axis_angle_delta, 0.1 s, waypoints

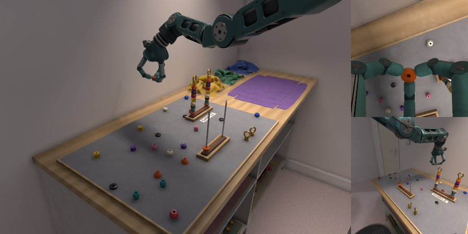R 708 -150 187, 17 -6 -98, -75 -65 -9, 20, tips 0 -19 136, 15 9 135, -16 9 135. Base. Camera 45 607 510, 53 -73 -44, -80 -59 2

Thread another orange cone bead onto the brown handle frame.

position: 0.0 0.0 0.9; rotation: -0.76 -0.45 0.47 0.7; gripper: 0.6; thumb: 0.0 0.2 -0.1; index: -0.2 -0.2 -0.2; middle: 0.2 -0.2 -0.2
base: 0.0 0.0 0.0
